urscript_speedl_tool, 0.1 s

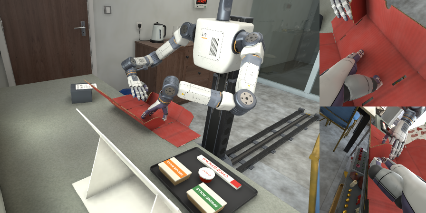R -92 559 1238, 7 99 -15, 43 -17 -89, 41, tips 52 93 68, 29 143 97, 4 154 102, -18 145 97, -40 123 85. L 41 556 949, 14 97 -20, 63 -24 -74, 76, tips 32 -62 112, 27 -147 93, 1 -159 94, -20 -143 99, -40 -123 85. Base. Camera 1366, 3 44 90, 100 -6 0

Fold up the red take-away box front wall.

speedl(in_tool([-0.142, -0.107, -0.074, 0.13, -0.18, 0.43]), a=5) # right
rq_move(147) # right
set_thumb([0.000, 0.000, 0.000]) # right
set_index([-0.013, 0.002, -0.004]) # right
set_middle([0.000, 0.000, 0.000]) # right
set_ring([0.000, 0.000, 0.000]) # right
set_little([0.000, 0.000, 0.000]) # right
speedl(in_tool([0.000, 0.000, 0.000, 0.00, 0.00, 0.00]), a=5) # left
rq_move(93) # left
set_thumb([0.000, 0.000, 0.000]) # left
set_index([0.000, 0.000, 0.000]) # left
set_middle([0.000, 0.000, 0.000]) # left
set_ring([0.000, 0.000, 0.000]) # left
set_little([0.000, 0.000, 0.000]) # left
set_base([0.000, 0.000, 0.00])
